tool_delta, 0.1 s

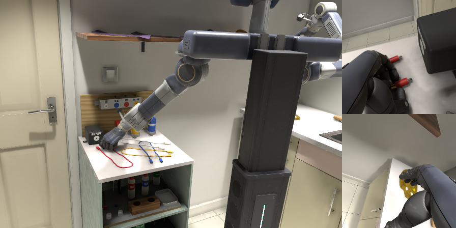R 647 102 1417, 0 100 0, -23 0 97, 96, tips 15 -12 123, 21 106 124, 4 106 125, -13 107 122, -28 104 102. L -299 643 1341, -19 94 30, 76 -5 65, 9, tips 17 -30 106, 18 -64 108, 6 -44 75, -10 -40 66, -22 -39 60. Base. Camera 640, 2 31 95, 100 -6 0

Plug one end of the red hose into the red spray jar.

R500500500 L499501502500500500499t500500500i499500500m500500500r500500500l501500500 B500500500
